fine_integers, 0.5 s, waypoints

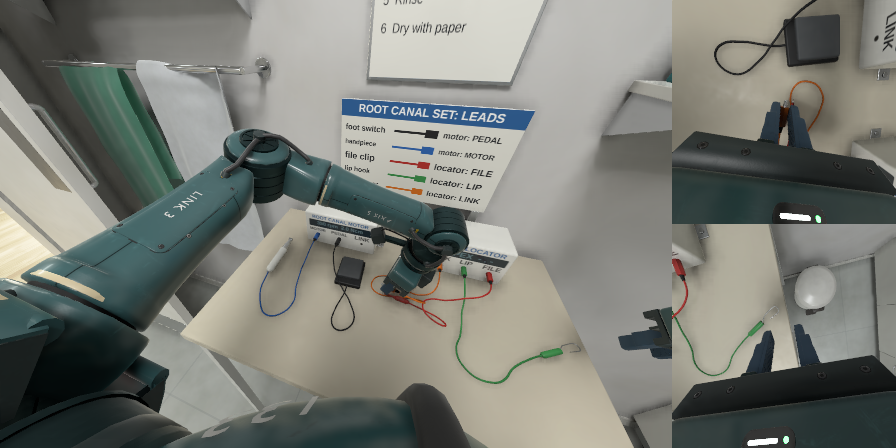R 428 -398 966, 31 0 -95, 1 -100 0, 30. L 443 18 924, 11 30 -95, 96 -27 2, 13. Base. Camera 110 28 1353, 74 26 -63, 33 -94 0
42828,-39757,96604,30995,91,4940,2961,44295,1763,92386,-23320,-17834,-4040,1252,0,0,0

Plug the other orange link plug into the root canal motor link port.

42828,-39763,96601,30991,89,4937,2961,47311,6491,92639,-28769,-9013,-4813,38,8,14,1
